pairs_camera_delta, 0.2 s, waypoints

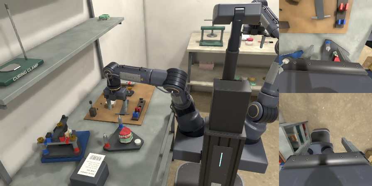R 667 -285 1291, 7 85 53, 96 8 -26, 110. L -117 82 1147, 7 85 52, 95 11 -30, 79. Base. Camera 799, -7 -85 -53

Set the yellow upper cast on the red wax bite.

L: position x=-20 y=-24 z=+50 rotation rx=+0.3 ry=-1.7 rz=-1.0 grip=+2 | base forward=+0 left=+0 turn_left=+0.0
